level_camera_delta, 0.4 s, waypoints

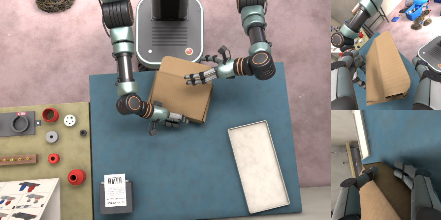R 57 1253 145, 78 59 -19, -60 80 -1, 36, tips 0 -27 146, 12 26 147, -12 26 147. L 112 1129 322, -83 54 12, 45 53 72, 120, tips 0 69 145, 12 -68 147, -12 -68 147. Base. Camera 2161, 0 99 15, 100 0 0

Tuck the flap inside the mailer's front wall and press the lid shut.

R500500500500500500501t500499500i500500500m500500500 L496504481500499500500t500500500 B500500500
